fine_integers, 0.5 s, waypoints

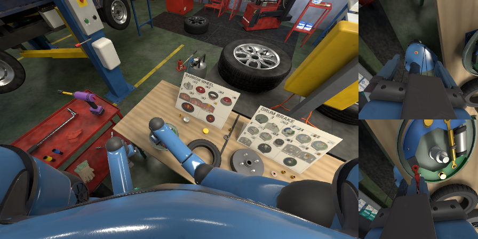R 408 122 118, -1 -1 -100, 72 -69 0, 10. L 308 302 106, 1 0 -100, 50 -86 1, 94. Base. Camera 99 2 892, 53 2 -85, 3 -100 0
40796,12160,11811,28870,12300,-252,981,30799,30171,10587,30274,8148,114,9400,0,0,0

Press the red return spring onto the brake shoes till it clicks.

43539,15718,11027,27219,15647,-173,0,30806,30175,10596,30269,8147,106,9400,-5,19,0
